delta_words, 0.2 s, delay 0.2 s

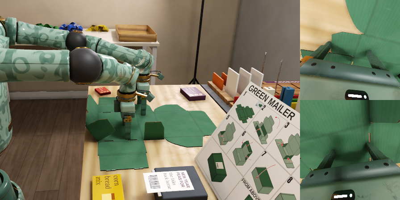R -64 527 967, 0 100 0, 16 0 -99, 95. L -14 528 1175, 0 100 -2, 16 -2 -99, 110. Base. Camera 542, 2 39 92, 100 -4 0

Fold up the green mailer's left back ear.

R down 13 tipaway 0 open 1 L right 2 up 2 near 4 tipaway 0 B500500500
